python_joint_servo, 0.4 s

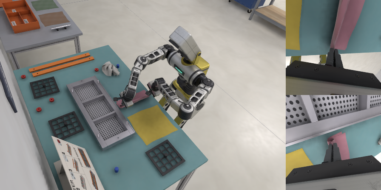R joints 97 -8 -107 42 93 -101 48, 544 -44 52, -1 -40 -92, 0 -92 40, 3. L joints 92 25 -92 121 -92 64 -82, 317 -41 50, 0 -40 -92, 1 -92 40, 3. Torso joints 350. Base. Camera 1080 845 1267, -43 -54 -73, -84 54 9
right.servo_j([1.688, -0.138, -1.869, 0.741, 1.614, -1.762, 0.831])
right.gripper.move(0.003)
left.servo_j([1.606, 0.437, -1.613, 2.119, -1.611, 1.122, -1.438])
left.gripper.move(0.003)
torso.move(0.350)
base.move(0.000, 0.000, 0.000)

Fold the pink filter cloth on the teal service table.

right.servo_j([1.599, -0.353, -1.926, 0.419, 1.555, -1.786, 0.726])
left.servo_j([1.528, 0.585, -1.637, 2.199, -1.683, 1.025, -1.510])
